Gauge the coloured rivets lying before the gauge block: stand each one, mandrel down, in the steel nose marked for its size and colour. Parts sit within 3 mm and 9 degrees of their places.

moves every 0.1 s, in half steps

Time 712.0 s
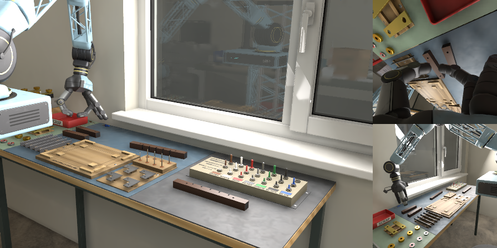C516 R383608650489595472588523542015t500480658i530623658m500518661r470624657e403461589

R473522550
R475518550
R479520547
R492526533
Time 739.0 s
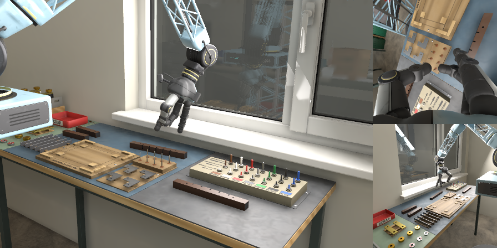C516 R481592571456585469517541590014t500481658i530553691m500518660r470624657e461448532

R411500578477450490500i500494501
R411500578478450488500i500494501
R409500577480450486500i500494500e429512601
R407500579480452486500i500494500
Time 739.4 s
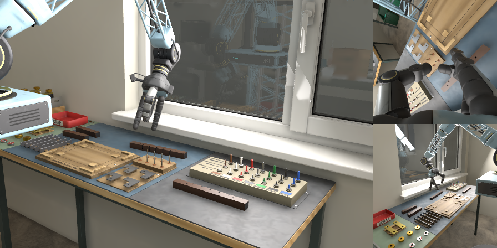C516 R464591586478581445490554583014t500481658i530546692m500518660r470624657e447450554

R406500581482452487500i500494500
R405502587484452485500i500494500
R401502590487452481500i500494500
R400504592491454482500i500494500
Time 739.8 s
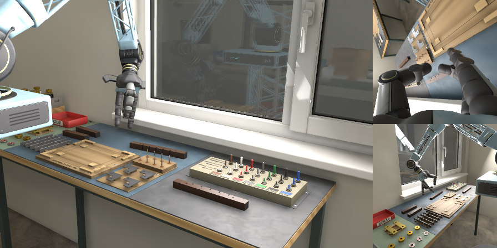C516 R447591601503575434473564572014t500481658i530539691m500518660r470624657e429454573

R400504594495458485500i500494500
R404504597500464488500i500494500e419526557
R405506597507472493500i500494500
R409506600511478496500i500494499
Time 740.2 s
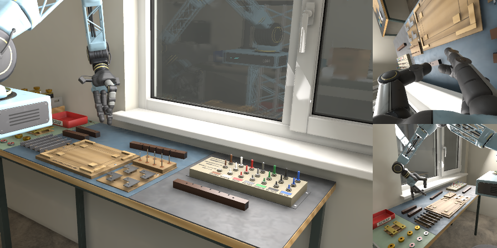C516 R425593622530572438460569561014t500481658i530532692m500518660r470624657e412459585

R413508602513482498500i500494499
R418512607514484500500i500494499
R425512611516486501500i500494499
R442514608518490501500i500494499
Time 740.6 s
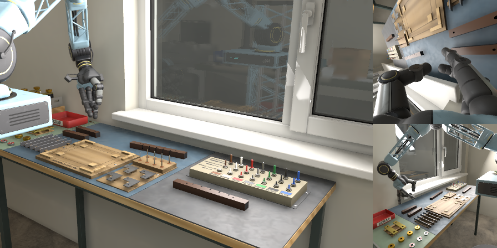C516 R409594644537577448454564562014t500481658i530524690m500518660r470624657e399466593

R459518602518494501500i500494499e472546532
R483520582514498500500i500494499e488542522
R501518561512500500500i500495499e499536518
R510512536e503520509
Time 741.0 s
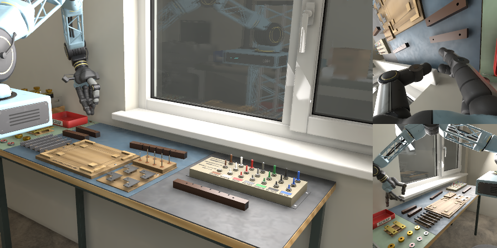C516 R403598662538582457452558566014t500481658i530517689m500518660r470624657e395475599

Ri500498499
R506502501502500500500i500498499
Ri500498499
Ri500497499
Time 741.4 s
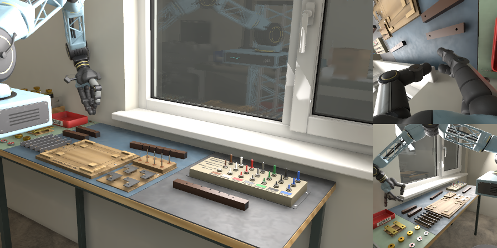C516 R404599664538582458452556567014t500481658i530514688m500518660r470624657e396476599

Ri500497499
Ri500497499
R498512489i500497499
R494532475
R495542473i500498499
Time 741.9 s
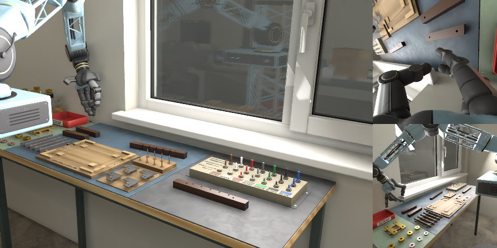C516 R404602662538582458452556567014t500481658i530510687m500518660r470624657e396476599

R496538487i500498499
R498530500i500498499
R497524504i500498499
R500516502i500498499
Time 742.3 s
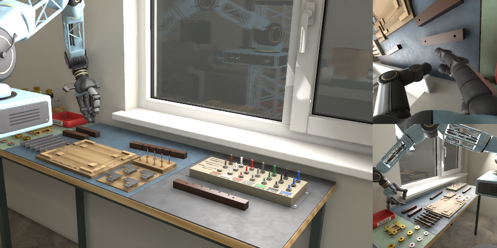C516 R403609660538582458452556567014t500481658i530507685m500518660r470624657e395480600

R500512500i500498499
R500510500i500498499
Ri500498499
hold
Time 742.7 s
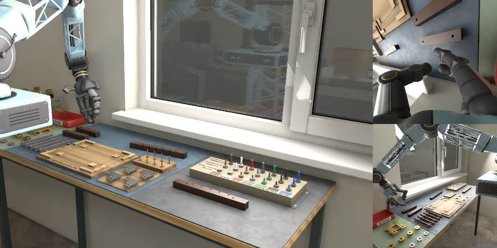C516 R403610660538583460452555568014t500481658i530505684m500518660r470623658e396480600

Ri500498499
hold
R500502500
R500490500i500498499
R495482505
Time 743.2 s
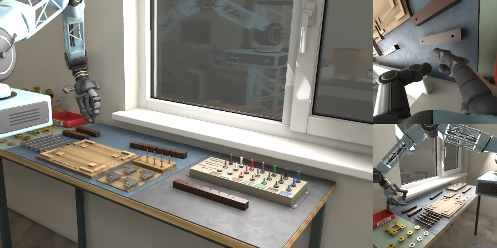C516 R403609660538583459452555568014t500481658i530503683m500518660r470624658e396479600

R481480529
R469490547i500499499
R475502538i500499499
R491508515i500499499
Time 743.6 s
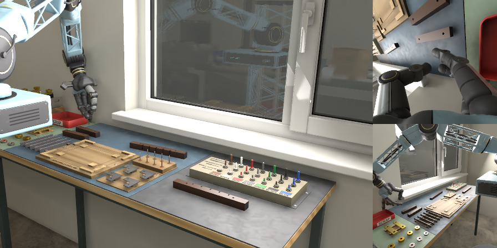C516 R398607667538582458452556567014t500481658i530501682m500518660r470624657e391484603

R500506500i500498499
R503506496i500498499
R512504488i500498499
R524502480
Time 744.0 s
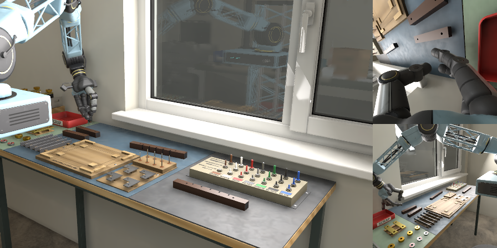C516 R399609667538582458452556567014t500481658i530499681m500518660r470625657e392484603

R529500475i500499499
R527500476i500499499
R525498476i500499499
R527498476i500499499e524484488
